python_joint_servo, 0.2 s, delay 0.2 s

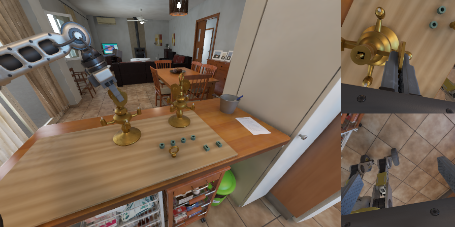R joints 121 72 -96 119 -70 105 -130, 340 -300 217, 0 0 -100, 0 -100 0, 110. L joints 126 74 -102 99 -74 90 -8, 442 362 250, 28 -20 -94, -57 -82 0, 3. Torso joints 473. Base. Head 20 31. Camera 124 31 429, 80 30 -52, 35 -94 0
right.servo_j([2.113, 1.252, -1.678, 2.080, -1.216, 1.840, -2.274])
right.gripper.move(0.110)
left.servo_j([2.197, 1.296, -1.786, 1.726, -1.286, 1.579, -0.142])
left.gripper.move(0.003)
torso.move(0.473)
base.move(0.000, 0.000, 0.000)
head.move(0.357, 0.546)

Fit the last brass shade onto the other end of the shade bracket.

left.servo_j([2.195, 1.301, -1.784, 1.749, -1.287, 1.575, -0.125])
left.gripper.move(0.000)
